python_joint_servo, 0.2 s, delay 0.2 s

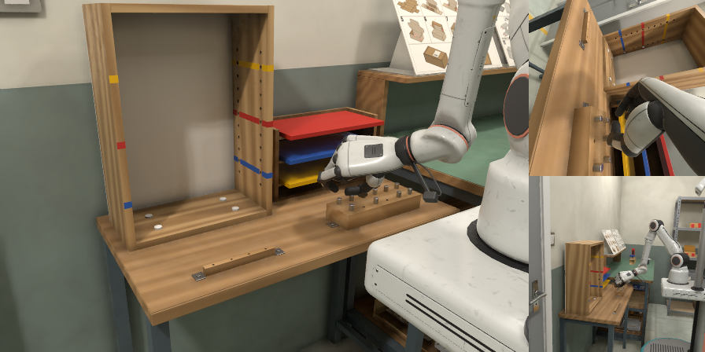R joints 34 37 132 -47 -68 -14, 575 -119 72, 65 -15 -75, 48 84 24, 3, tips 25 49 155, 25 84 157, 9 62 106, -14 57 94, -30 56 85. Torso joints 515. Base. Camera -181 561 480, 80 -49 -35, -52 -85 0
arm.servo_j([0.599, 0.644, 2.306, -0.815, -1.189, -0.246])
arm.gripper.move(0.003)
arm.move_thumb(0.025, 0.049, 0.155)
arm.move_index(0.025, 0.084, 0.157)
arm.move_middle(0.009, 0.062, 0.106)
arm.move_ring(-0.014, 0.057, 0.094)
arm.move_little(-0.030, 0.056, 0.085)
torso.move(0.515)
base.move(0.000, 0.000, 0.000)

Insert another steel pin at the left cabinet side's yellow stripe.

arm.servo_j([0.594, 0.658, 2.298, -0.808, -1.178, -0.259])
arm.move_thumb(0.024, 0.048, 0.155)
arm.move_middle(0.009, 0.062, 0.105)
arm.move_ring(-0.014, 0.057, 0.093)
arm.move_little(-0.030, 0.056, 0.084)
